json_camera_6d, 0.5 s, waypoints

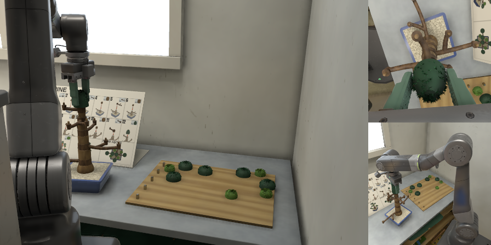R -328 -72 1102, -2 96 29, 32 -27 91, 47. Base. Camera 555, 2 -96 -29
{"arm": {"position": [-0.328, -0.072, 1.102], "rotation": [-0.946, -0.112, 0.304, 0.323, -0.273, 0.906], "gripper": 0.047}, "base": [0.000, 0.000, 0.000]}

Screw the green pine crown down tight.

{"arm": {"position": [-0.328, -0.065, 1.104], "rotation": [-0.758, -0.206, 0.619, 0.652, -0.207, 0.730], "gripper": 0.037}, "base": [0.000, 0.000, 0.000]}
